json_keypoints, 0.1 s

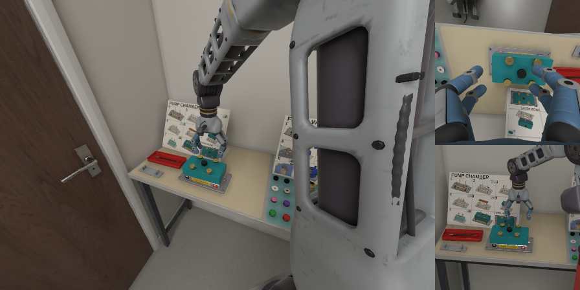R 764 40 206, 1 0 -100, 56 83 0, 78, tips 19 -47 147, 18 47 147, -18 47 146, -18 -47 147. Base. Head -18 33. Camera 296 162 541, 80 -26 -54, -31 -95 0
{"arm": {"points": [763.4, 40.2, 325.6, 737.0, -0.7, 205.5, 791.7, 80.6, 205.7], "thumb": [18.6, -47.2, 146.9], "index": [18.4, 46.8, 146.9], "middle": [-18.4, 46.7, 146.5], "ring": [-18.4, -46.7, 146.6]}, "base": [0.0, 0.0, 0.000], "head": [-0.319, 0.574]}

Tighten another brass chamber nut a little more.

{"arm": {"points": [753.9, 39.6, 328.5, 726.3, -2.3, 208.5, 782.2, 80.8, 208.4], "thumb": [18.5, -47.8, 146.8], "index": [18.4, 47.9, 146.8], "middle": [-18.4, 47.7, 146.4], "ring": [-18.4, -47.8, 146.5]}, "base": [0.0, -0.1, 0.000], "head": [-0.316, 0.574]}
